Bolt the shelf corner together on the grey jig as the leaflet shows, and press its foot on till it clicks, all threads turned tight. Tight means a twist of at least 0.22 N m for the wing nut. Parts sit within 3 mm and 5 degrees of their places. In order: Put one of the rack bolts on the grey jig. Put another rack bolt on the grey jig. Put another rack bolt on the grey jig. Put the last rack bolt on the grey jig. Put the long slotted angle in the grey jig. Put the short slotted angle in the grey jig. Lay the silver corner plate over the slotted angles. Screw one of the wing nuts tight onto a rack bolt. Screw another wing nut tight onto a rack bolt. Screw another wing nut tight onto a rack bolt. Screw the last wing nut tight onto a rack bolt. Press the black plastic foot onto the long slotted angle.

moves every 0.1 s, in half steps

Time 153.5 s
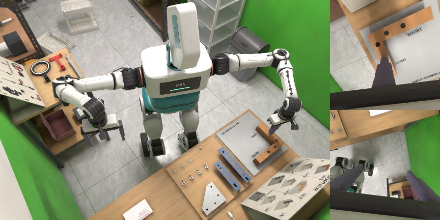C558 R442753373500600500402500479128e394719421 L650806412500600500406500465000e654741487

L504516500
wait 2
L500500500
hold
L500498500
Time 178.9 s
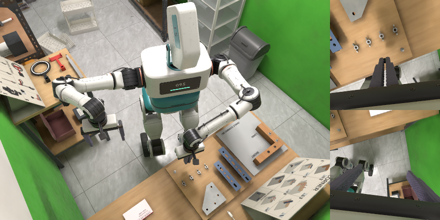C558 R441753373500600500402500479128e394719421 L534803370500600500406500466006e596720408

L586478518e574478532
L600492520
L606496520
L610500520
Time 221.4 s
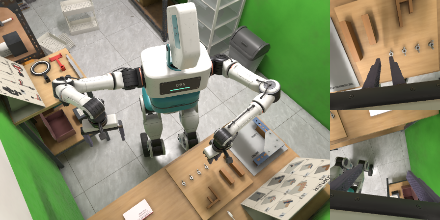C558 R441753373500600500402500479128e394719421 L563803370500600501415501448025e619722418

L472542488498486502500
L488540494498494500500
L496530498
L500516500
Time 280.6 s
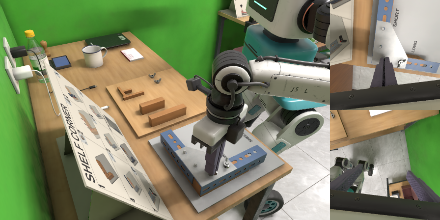C539 R520566556500600500489500599128e572531599 L527619339500600500576500565003e602557333

L502500500500618500500e500494498
L500500500500618500500
L500500500498618500500
L500500500498618500500
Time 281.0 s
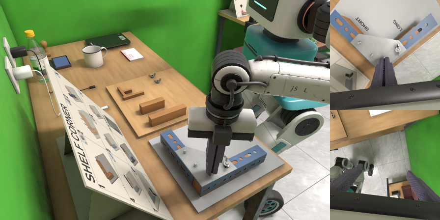C539 R520566556500600500489500599128e572531599 L527619339500600500598500481003e601557333

L500500498500618500500
L500500498500618500500
L500500500500618500500
L500500500500618500500
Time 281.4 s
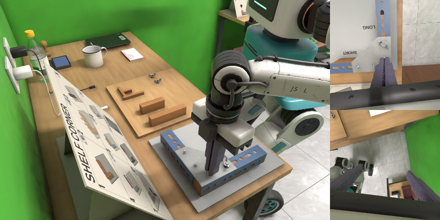C539 R520566556500600500489500599128e572531599 L527619339500600500547500412003e601557333

L500500500500610500500
L500500500500568500500
hold
hold
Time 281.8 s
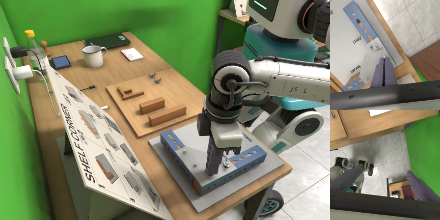C539 R520566556500600500489500599128e572531599 L527619339500600500508500400003e601558333

hold
L500500500500500500524
hold
hold
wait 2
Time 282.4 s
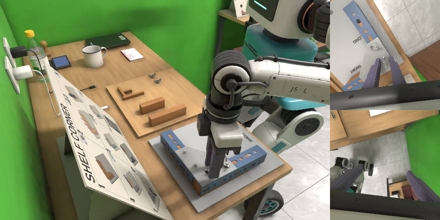C539 R520566556500600500489500599128e572531599 L527619339500600500508500400027e601558333

hold
L500494500500474500500e500492498
L500484500500426500500
L500482500500394502500
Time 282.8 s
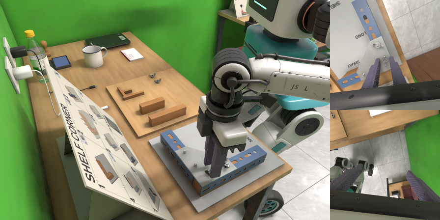C539 R520566556500600500489500599128e572531599 L527617339500600500533500406027e601556333

L500490500500384500500
L500498500502382500500
L498500500500382500500
L500500500500382500500
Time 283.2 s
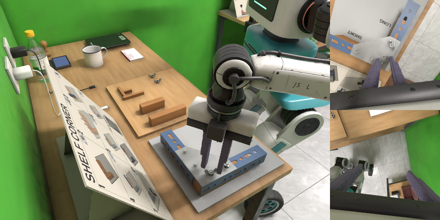C539 R520566556500600500489500599128e572531599 L527616339500600500594500466027e601557333

L500500500500382500500
L500500500500382500500e500496498
L500500500500384500500
L500500500500384500500
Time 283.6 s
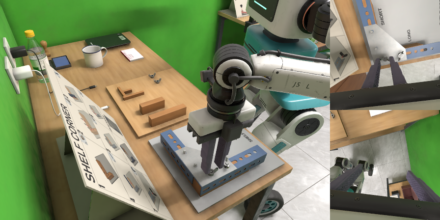C539 R520566556500600500489500599128e572531599 L527616339500600500585500552027e601556333

L502502500502382500500
L500500500502382500500
L500500500500382498500
L500500502500382498500
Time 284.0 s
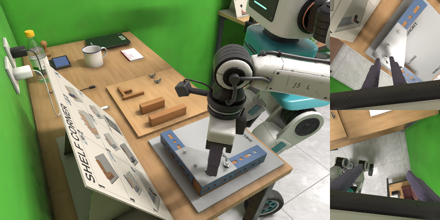C539 R520566556500600500489500599128e572531599 L527616339500600500513500599027e601557333

L500500500500382500500e500494498
L500500500500382500500
L500500500500382500500
L500500500500384500500
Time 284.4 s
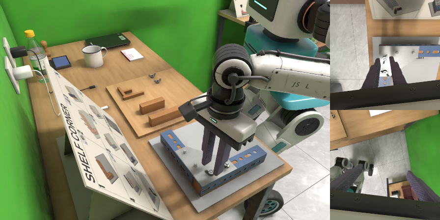C539 R520566556500600500489500599128e572531599 L527616339500600500430500572027e601557333

L500500500500384500500
L500500500500382500500
L500500500500382500500
L500500500500382500500
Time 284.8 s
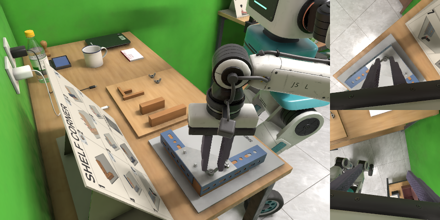C539 R520566556500600500489500599128e572531599 L527616339500600500400500491027e601557333

L500500500500382500500e502494498
L500502500500382502500
L500504500500382502500
L500510500500410500500
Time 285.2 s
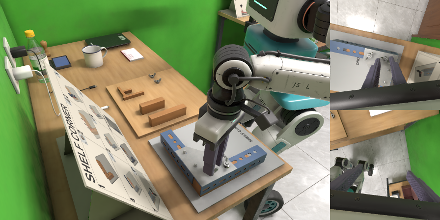C539 R520566556500600500489500599128e572531599 L527617339500600500445500416027e601557333

L498514500500458500500
L500514500500490500473
hold
hold
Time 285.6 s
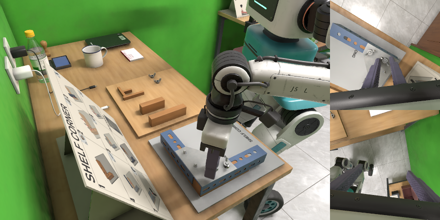C539 R520566556500600500489500599128e572531599 L527619339500600500462500407019e601557333

hold
L500500500500500500500
hold
L500500500500526500500
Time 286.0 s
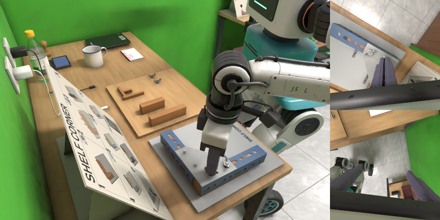C539 R520566556500600500489500599128e572531599 L527619339500600500462500407003e601557333

L500500500500574500500
L500500500500608500500
L500500500500616500500
L500500500500618500500
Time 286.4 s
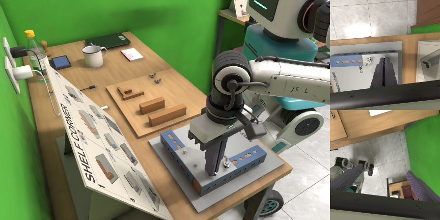C539 R520566556500600500489500599128e572531599 L527619339500600500411500454003e602557333

L500500500500618500500
L500500500500618500500e500494498
L500500500500618500500
L500500500500618500500
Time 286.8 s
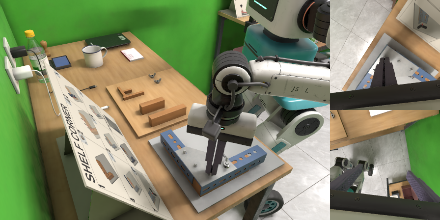C539 R520566556500600500489500599128e572531599 L527619339500600500409500541003e602557333

L500500500500618500500
L500500500500618500500
L500500500498618500500
L500500500498618500500
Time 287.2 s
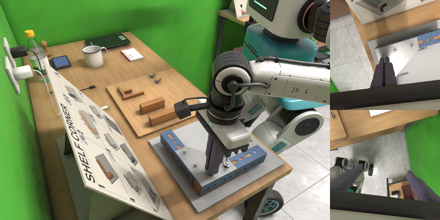C539 R520566556500600500489500599128e572531599 L527619339500600500475500597003e602557333

L500500500500618500500
L500500500500618500500
L500500500498618500500e500494498
L500500500498618500500
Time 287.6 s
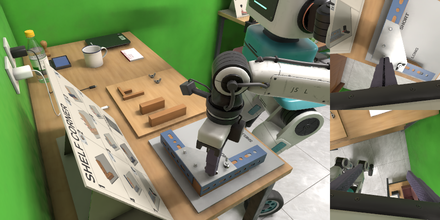C539 R520566556500600500489500599128e572531599 L527619339500600500560500580003e601557333

L500500500500616500500
L500500500500616500500
L500500500500618500500
L500500500500618500500
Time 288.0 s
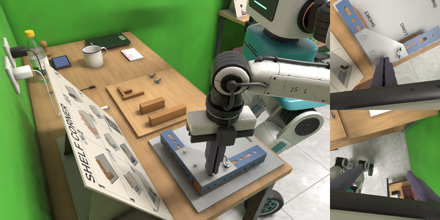C539 R520566556500600500489500599128e572531599 L527619339500600500600500504003e601557333

L500500500500618500500
L500500500500618502500
L500500500500618502500
L500500500500618500500e500494498
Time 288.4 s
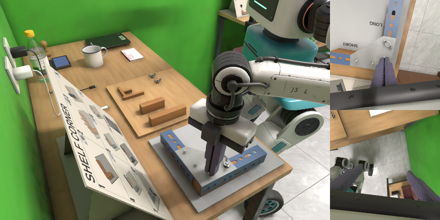C539 R520566556500600500489500599128e572531599 L527619339500600500566500425003e602557333

L500500500500618500500
L500500500500592500500
L500500500500544500500
hold
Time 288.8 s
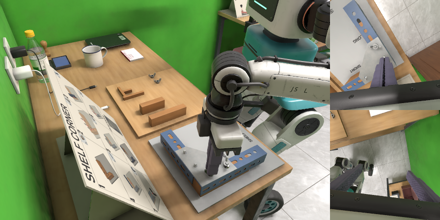C539 R520566556500600500489500599128e572531599 L527619339500600500508500400003e601557333

hold
L500500500500500500524
hold
hold
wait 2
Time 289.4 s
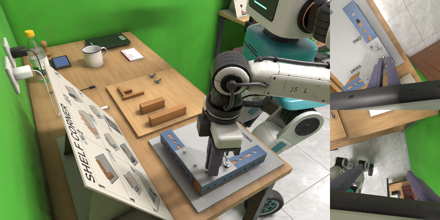C539 R520566556500600500489500599128e572531599 L527619339500600500507500400022e601557333

hold
L500498500500492500500
L500490500500452500500
L500482500500408500500
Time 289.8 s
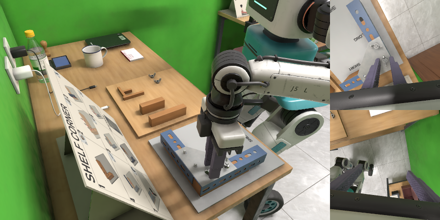C539 R520566556500600500489500599128e572531599 L527618339500600500523500403027e601557333

L500486500500388500500
L500494500500386500500
L500500500500386500500
L500500500500386500500
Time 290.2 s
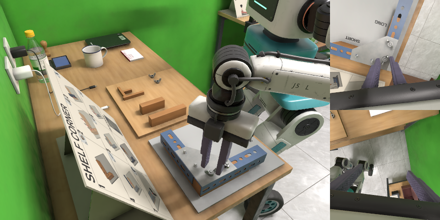C539 R520566556500600500489500599128e572531599 L527617339500600500589500453027e601557333

L500500500500384500500e500494498
L500500500500384500500
L500498500500386500500
L500500500500386500500
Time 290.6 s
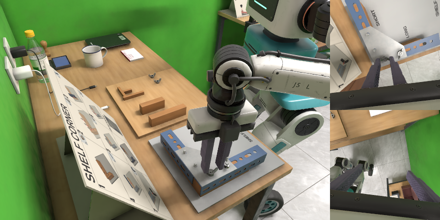C539 R520566556500600500489500599128e572531599 L527617339500600500592500538027e602556333

L500500500500384500500
L500502500500386500500
L500504500500386500500
L500506500502392500500
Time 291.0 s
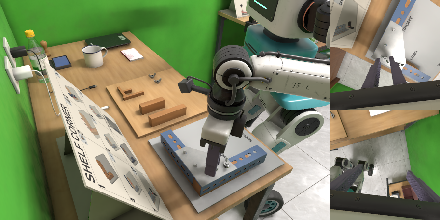C539 R520566556500600500489500599128e572531599 L527617339500600500530500595027e602557333

L500512500502434500500
L500516500500478500473
L500510500
hold
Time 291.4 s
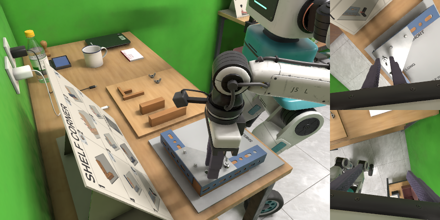C539 R520566556500600500489500599128e572531599 L527619339500600500501500600025e602557333

hold
hold
hold
L500500500500504500500
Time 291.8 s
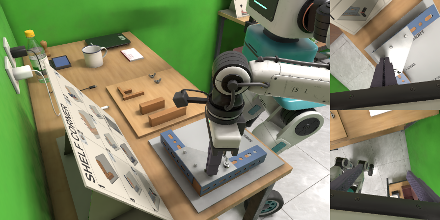C539 R520566556500600500489500599128e572531599 L527619339500600500501500600003e602557333

L500500500500532500500
L500500500500564500500e500494498
L500502500500576500500
L500502500500578500500
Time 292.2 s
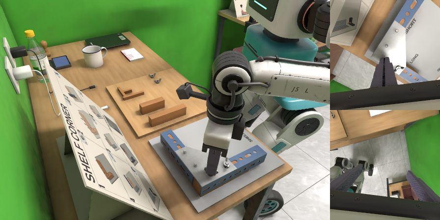C539 R520566556500600500489500599128e572531599 L527619339500600500539500592003e602557333

L500502500500578498500
L500502500500578500500
L500502500500572500500
L500502500498566500500
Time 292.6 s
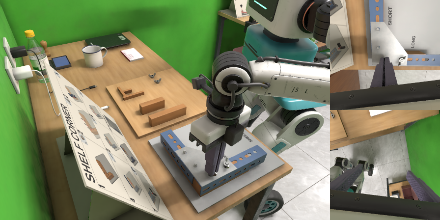C539 R520566556500600500489500599128e572531599 L527619339500600500582500557003e602557333

L500502500500564500500
L500502500500564500500
L500502500500564500500
L500502500500560500500
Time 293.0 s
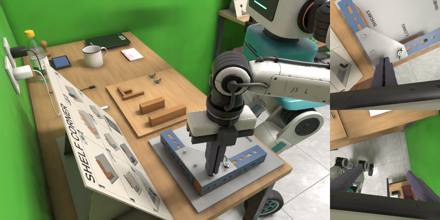C539 R520566556500600500489500599128e572531599 L527619339500600500599500514003e602557333

L500502500500538500500
L500502500500516500500
hold
hold
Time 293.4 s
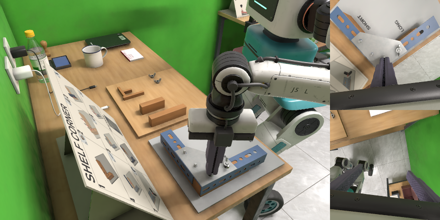C539 R520566556500600500489500599128e572531599 L527619339500600500600500498003e602557333

L500502500500504500520
hold
hold
hold
hold
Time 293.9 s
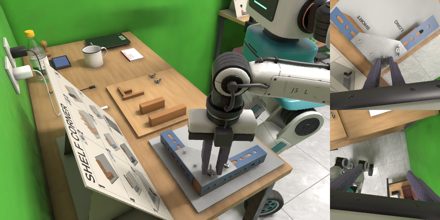C539 R520566556500600500489500599128e572531599 L527620339500600500600500497023e602557333

hold
L500494500
L500488502
L497480510500494500500
